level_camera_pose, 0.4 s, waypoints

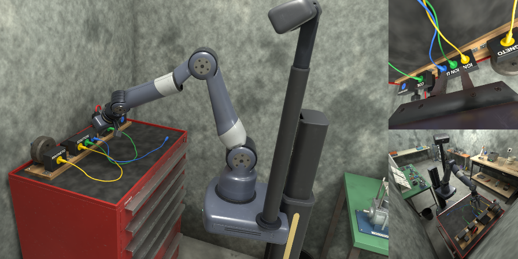R -356 583 1207, -52 77 36, -56 0 -83, 32. Base. Camera 695, 3 41 91, 100 -8 0
R411646552448577536444500417032 B500500500

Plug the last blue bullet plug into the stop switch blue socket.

R440645571468577555413500450032
